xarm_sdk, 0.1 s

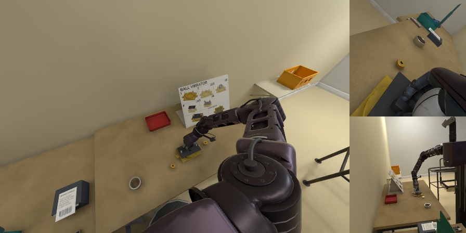R 335 -303 57, 0 0 -100, 15 99 0, 9, tips 13 28 104, 20 50 106, 5 50 105, -8 34 53, -18 33 48. Base. Head -34 49. Camera 115 -48 716, 55 -37 -75, -56 -83 0
arm.set_servo_cartesian([334.5, -302.5, 57.4, 179.8, 0.1, 171.6])
arm.set_gripper_position(94)
arm.move_thumb(12.6, 28.0, 104.0)
arm.move_index(19.9, 49.5, 105.5)
arm.move_middle(4.8, 49.7, 104.8)
arm.move_ring(-7.9, 34.0, 53.1)
arm.move_little(-17.6, 33.1, 47.8)
base.move(0.0, 0.0, 0.0)
head.move(-34.4, 48.6)

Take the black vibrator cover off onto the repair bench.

arm.set_servo_cartesian([334.4, -302.3, 57.8, 179.8, 0.1, 171.7])
arm.set_gripper_position(0)
arm.move_thumb(14.8, 47.0, 96.8)
arm.move_index(17.8, 38.5, 101.5)
arm.move_middle(4.4, 41.9, 101.3)
arm.move_ring(-7.9, 34.0, 51.2)
arm.move_little(-17.7, 33.1, 44.9)
base.move(0.0, -0.2, 0.0)
head.move(-34.2, 48.6)
